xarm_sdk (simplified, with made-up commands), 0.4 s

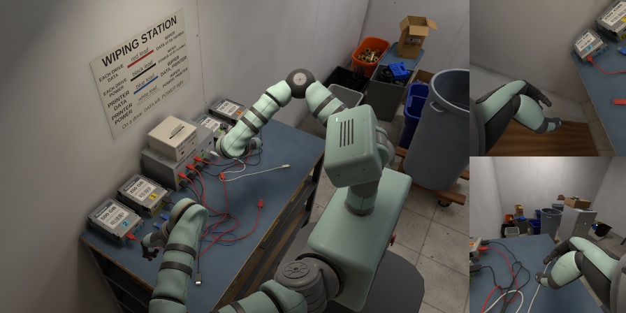R 464 -227 179, 43 -41 -80, -68 -73 1, 10, tips 13 23 103, 13 55 104, 5 36 62. L 422 314 232, -8 16 -98, -91 -42 0, 16, tips 13 -19 104, 13 -59 105, 6 -36 62. Base. Camera -25 628 1132, 38 -59 -71, -84 -54 0
right.set_servo_cartesian([464.1, -226.6, 178.8, 179.4, -36.7, -42.5])
right.set_gripper_position(103)
right.move_thumb(12.9, 23.2, 103.5)
right.move_index(13.3, 55.1, 104.3)
right.move_middle(5.1, 36.1, 61.7)
left.set_servo_cartesian([422.0, 313.9, 231.7, 180.0, 10.2, -65.0])
left.set_gripper_position(169)
left.move_thumb(12.6, -19.3, 104.3)
left.move_index(12.6, -59.4, 105.3)
left.move_middle(5.6, -36.4, 62.2)
base.move(0.0, 0.0, 0.0)

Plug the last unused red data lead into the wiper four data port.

right.set_servo_cartesian([510.8, -147.3, 109.2, 179.9, -36.8, -42.8])
right.set_gripper_position(174)
right.move_thumb(13.0, 18.5, 104.2)
right.move_index(13.3, 59.2, 105.1)
right.move_middle(5.6, 36.2, 62.8)
left.set_servo_cartesian([421.4, 314.2, 231.9, 180.0, 10.2, -65.0])
left.move_thumb(12.7, -19.5, 104.2)
left.move_index(12.4, -59.3, 105.3)
left.move_middle(5.5, -36.9, 62.3)
